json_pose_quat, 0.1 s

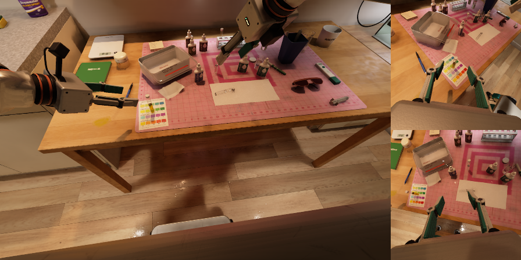R 614 -179 227, 49 19 -85, 35 -94 -1, 70. L 571 160 146, 50 -59 -64, -76 -64 0, 70. Camera 177 -9 503, 55 -7 -83, -13 -99 0
{"right": {"position": [0.614, -0.179, 0.227], "rotation": [0.052, -0.947, -0.168, -0.267], "gripper": 0.070}, "left": {"position": [0.571, 0.160, 0.146], "rotation": [0.178, 0.820, -0.382, 0.387], "gripper": 0.070}}

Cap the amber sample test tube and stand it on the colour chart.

{"done": true}
